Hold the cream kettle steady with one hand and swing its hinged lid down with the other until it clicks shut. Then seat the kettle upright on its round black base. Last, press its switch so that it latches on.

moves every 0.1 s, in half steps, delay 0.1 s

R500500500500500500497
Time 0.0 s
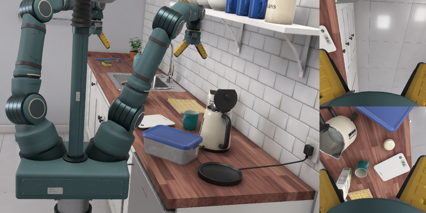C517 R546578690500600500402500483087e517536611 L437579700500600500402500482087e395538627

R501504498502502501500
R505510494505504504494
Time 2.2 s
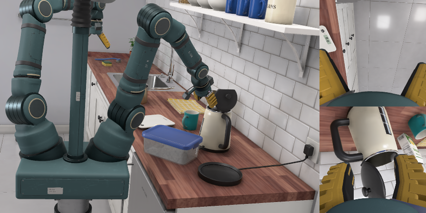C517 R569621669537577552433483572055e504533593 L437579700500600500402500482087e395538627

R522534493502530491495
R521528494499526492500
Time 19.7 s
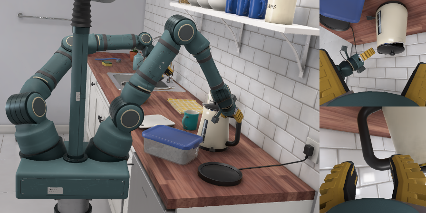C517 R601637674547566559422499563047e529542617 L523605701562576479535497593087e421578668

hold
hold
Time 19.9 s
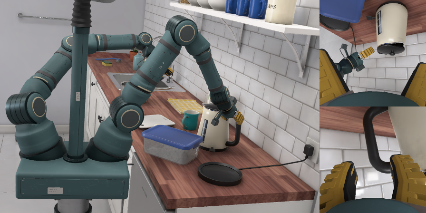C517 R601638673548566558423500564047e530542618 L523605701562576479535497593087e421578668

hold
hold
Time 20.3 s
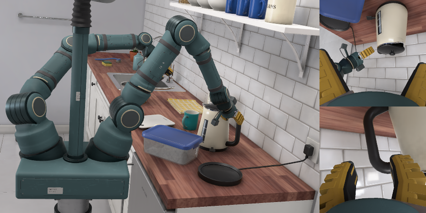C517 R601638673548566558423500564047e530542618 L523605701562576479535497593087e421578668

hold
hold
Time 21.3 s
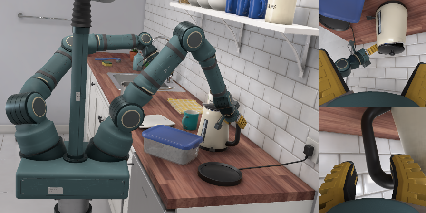C517 R607646681548566558423500564047e539549623 L523605701562576479535497593087e421578668

R517524520
R516520519
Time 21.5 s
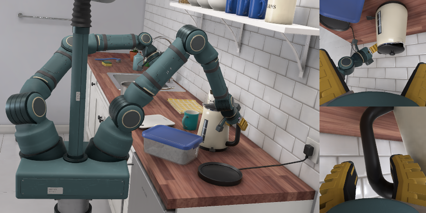C517 R609649683548566558423500564047e541551625 L523605701562576479535497593087e421578668

R514518517
R511514512
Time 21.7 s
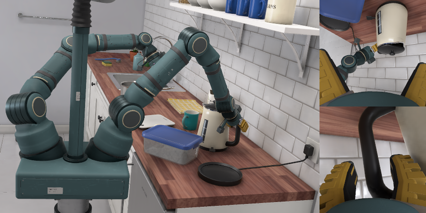C517 R611651685548566558423500564047e543553626 L523605701562576479535497593087e421578668

R506510508
R505504504
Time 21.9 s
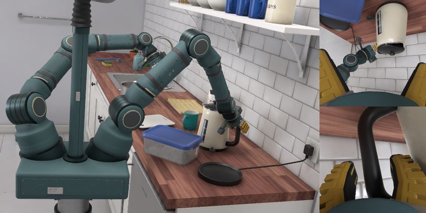C517 R611652686548566558423500564047e544554627 L523605701562576479535497593087e421578668

hold
hold
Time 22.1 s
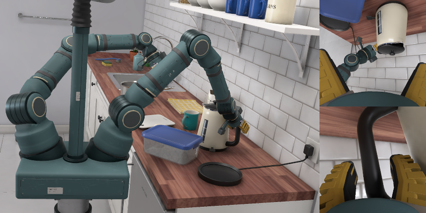C517 R612652686548566558423500564047e545554627 L523605701562576479535497593087e421578668

R500500500500498500460
R500500500500498500460
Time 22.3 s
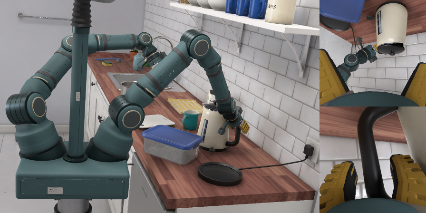C517 R612652686548566558423500564047e545554627 L523605701562576479535497593087e421578668

R500500500500500500460
hold
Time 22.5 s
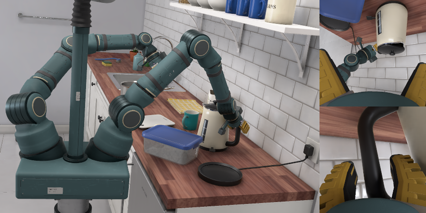C517 R612652686548566558423500564047e545554627 L523605701562576479535497593087e421578668

hold
hold
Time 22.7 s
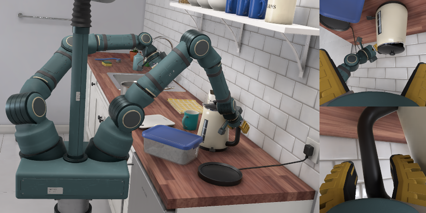C517 R612652686548566558423500564047e545554627 L523605701562576479535497593087e421578668

hold
hold
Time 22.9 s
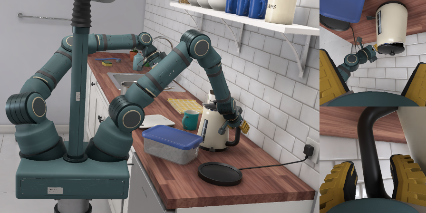C517 R612652686548566558423500564044e545554627 L523605701562576479535497593087e421578668

R500500500500500500460
R500500500500500500476
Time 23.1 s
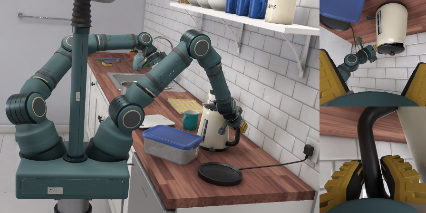C517 R612652686548566558423500564021e545554627 L523605701562576479535497593087e421578668

hold
hold
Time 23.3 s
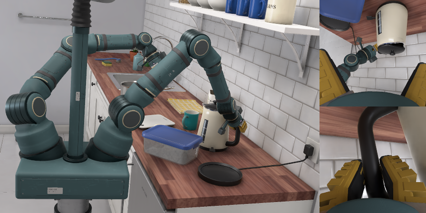C517 R612652686548566558423500564020e544554627 L523605701562576479535497593087e421578668

hold
hold
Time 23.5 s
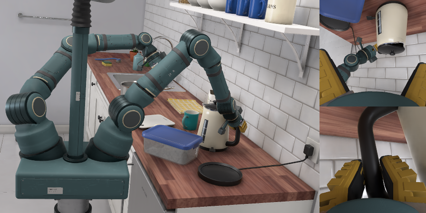C517 R612652686548566558423500564020e544554627 L523605701562576479535497593087e421578668

hold
R500502500503500503500
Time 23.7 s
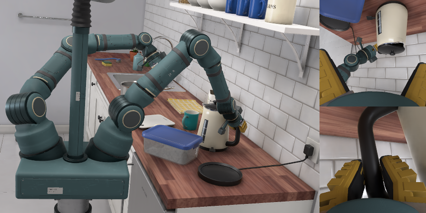C517 R612652686548566558423500564020e544554627 L523605701562576479535497593087e421578668

R500500500503500505500
R499496502508502509500
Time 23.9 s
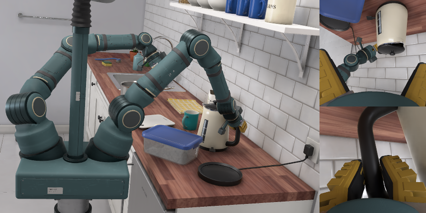C517 R612652686547566559423499564020e545554627 L523605701562576479535497593087e421578668

R499490502511504515500
R499484502513502516500
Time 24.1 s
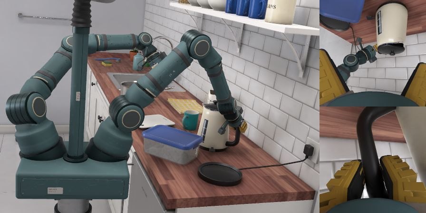C517 R612652686545566560424494564022e545554625 L523605701562576479535497593087e421578668

R500476500513502516500
R497466500512502513500
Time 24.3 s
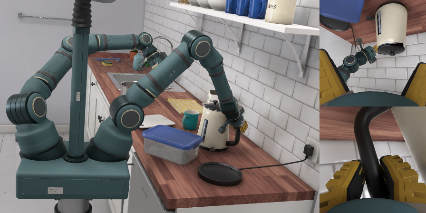C517 R612650686543567561424489565023e545554624 L523605701562576479535497593087e421578668

R494460500509502511500
R491458498509500511500
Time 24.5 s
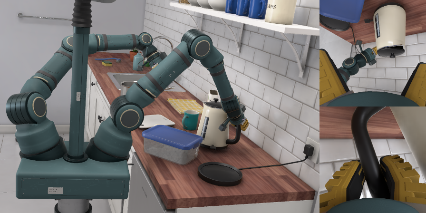C517 R612646686542566562425487565023e544553622 L523605701562576479535497593087e421578668

R494470498
R495484496
